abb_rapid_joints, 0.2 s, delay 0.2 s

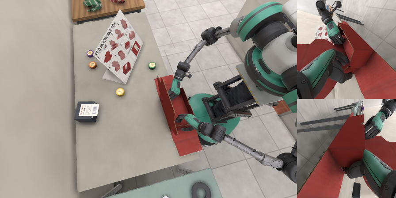R joints 29 40 -41 107 53 -37 -65, 536 -79 798, 69 4 -72, 1 100 7, 0, tips 17 44 120, 20 57 123, 4 56 123, -13 56 122, -28 57 109. L joints 32 53 -38 114 66 -48 -62, 512 139 842, 58 1 -81, -3 100 -1, 33, tips 15 -23 124, 21 -71 125, 4 -71 125, -12 -72 122, -28 -74 109. Torso joints 229. Base. Camera 717 283 1639, -6 -40 -91, -98 22 -3
T_ROB_R: MoveAbsJ [28.9,40.5,-41.3,106.5,52.7,-37.1,-65.4], vmax, fine, tool0;
T_ROB_R: g_MoveTo 0.0;
T_ROB_R: Set_thumb [17.3,44.5,120.4];
T_ROB_R: Set_index [20.4,56.6,123.4];
T_ROB_R: Set_middle [4.4,56.2,123.4];
T_ROB_R: Set_ring [-12.6,55.7,121.7];
T_ROB_R: Set_little [-28.0,57.5,109.5];
T_ROB_L: MoveAbsJ [32.3,52.6,-37.5,114.1,65.8,-47.8,-62.0], vmax, fine, tool0;
T_ROB_L: g_MoveTo 33.2;
T_ROB_L: Set_thumb [15.0,-22.9,124.3];
T_ROB_L: Set_index [21.3,-71.2,125.2];
T_ROB_L: Set_middle [4.1,-71.0,124.8];
T_ROB_L: Set_ring [-12.1,-71.9,121.6];
T_ROB_L: Set_little [-27.8,-74.0,109.2];
Set_torso [229.2];
Set_base [0.0,0.0,0.0];

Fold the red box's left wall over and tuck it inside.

T_ROB_R: MoveAbsJ [29.2,39.9,-42.2,104.0,53.1,-37.0,-66.7], vmax, fine, tool0;
T_ROB_R: Set_thumb [18.7,61.3,112.4];
T_ROB_R: Set_index [20.5,44.1,119.1];
T_ROB_R: Set_middle [4.2,53.2,121.9];
T_ROB_R: Set_ring [-12.6,55.8,121.6];
T_ROB_R: Set_little [-27.9,57.9,109.5];
T_ROB_L: MoveAbsJ [25.8,62.6,-28.3,120.1,86.6,-44.3,-66.3], vmax, fine, tool0;
T_ROB_L: g_MoveTo 56.0;
T_ROB_L: Set_thumb [14.9,-11.8,124.2];
T_ROB_L: Set_index [21.3,-82.5,125.2];
T_ROB_L: Set_middle [4.1,-82.3,124.7];
T_ROB_L: Set_ring [-12.1,-82.9,121.6];
T_ROB_L: Set_little [-27.9,-85.1,109.2];
